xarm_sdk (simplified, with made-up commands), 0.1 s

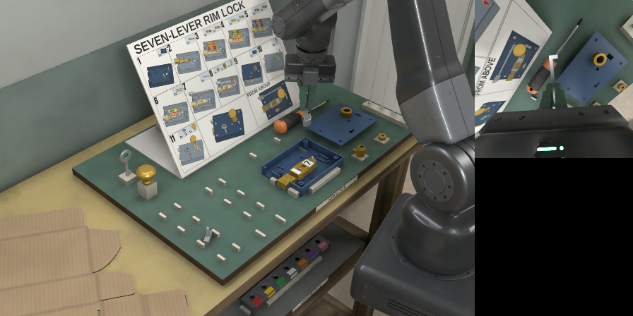R 456 -256 911, 0 -1 -100, -87 -49 1, 5. Base. Camera -36 885 1694, 40 -68 -61, -85 -52 2
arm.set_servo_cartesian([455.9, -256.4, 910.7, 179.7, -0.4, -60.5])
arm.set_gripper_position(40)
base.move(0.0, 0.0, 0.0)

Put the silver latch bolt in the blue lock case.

arm.set_servo_cartesian([444.3, -201.8, 911.4, 179.9, -0.3, -75.0])
arm.set_gripper_position(0)
base.move(0.0, -0.1, 0.0)
